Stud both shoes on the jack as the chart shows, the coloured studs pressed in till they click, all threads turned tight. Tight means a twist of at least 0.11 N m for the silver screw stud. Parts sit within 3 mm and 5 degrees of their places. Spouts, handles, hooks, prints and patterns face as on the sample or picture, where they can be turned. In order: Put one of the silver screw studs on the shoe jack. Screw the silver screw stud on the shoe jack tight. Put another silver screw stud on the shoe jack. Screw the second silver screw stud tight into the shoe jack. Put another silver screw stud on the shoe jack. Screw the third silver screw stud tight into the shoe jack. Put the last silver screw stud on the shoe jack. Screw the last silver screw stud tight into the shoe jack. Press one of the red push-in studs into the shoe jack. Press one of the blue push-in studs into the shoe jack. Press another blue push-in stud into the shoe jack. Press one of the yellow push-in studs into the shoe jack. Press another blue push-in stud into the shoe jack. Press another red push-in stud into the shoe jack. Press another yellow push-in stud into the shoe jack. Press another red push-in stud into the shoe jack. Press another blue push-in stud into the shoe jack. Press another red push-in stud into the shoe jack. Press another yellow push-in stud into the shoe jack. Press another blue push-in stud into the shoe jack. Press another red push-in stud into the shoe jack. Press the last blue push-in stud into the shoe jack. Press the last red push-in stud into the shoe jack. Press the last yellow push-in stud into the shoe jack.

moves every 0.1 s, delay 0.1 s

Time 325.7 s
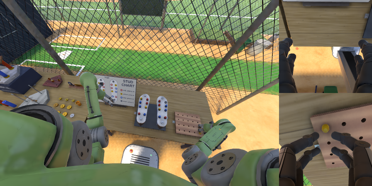C556 R634715295505599513405500532023t518480647i518520646m482520646r482480646e567644245 L427659334500600500599500483126t518574647i518426647m482426647r482574647e447622264

R500512500
R500507499
hold
R499499499
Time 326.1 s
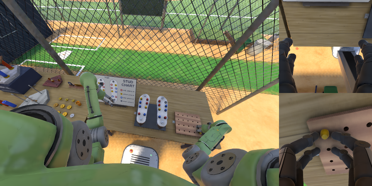C556 R634720295504599513405500532023t518480647i518520646m482520646r482480646e568644245 L427659334500600500599500483126t518574647i518426647m482426647r482574647e447622264

Rt500503500i500498500m500498500r500502500
Rt500505500i500496500m500495500r500504500
Rt500505500
Rt500505500i500496500m500495500r500504500
